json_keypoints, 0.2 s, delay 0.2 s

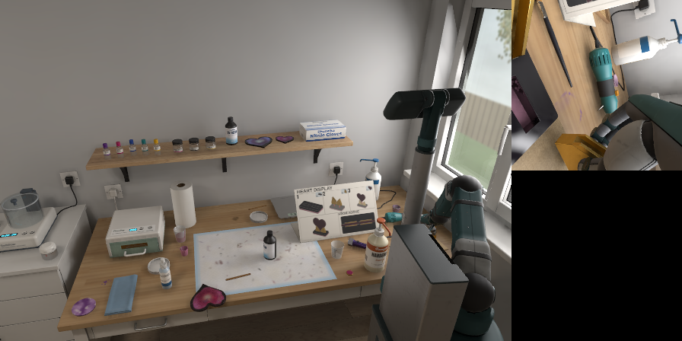R 309 642 60, 50 12 -86, -25 97 0, 12, tips 15 32 124, 21 59 126, 5 59 126. Base. Camera -571 -749 1121, 3 89 -45, 100 -4 -2
{"arm": {"points": [249.6, 626.8, 163.3, 313.4, 626.1, 60.4, 305.6, 657.1, 60.4], "thumb": [15.2, 31.9, 124.4], "index": [20.8, 58.7, 125.6], "middle": [4.6, 58.9, 125.6]}, "base": [0.0, 0.0, 0.000]}

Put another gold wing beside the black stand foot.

{"arm": {"points": [249.6, 627.0, 202.6, 311.9, 632.1, 99.6, 306.9, 651.5, 99.6], "thumb": [16.2, 46.0, 120.4], "index": [20.2, 48.7, 121.6], "middle": [4.6, 53.9, 123.6]}, "base": [-0.1, 0.0, 0.000]}
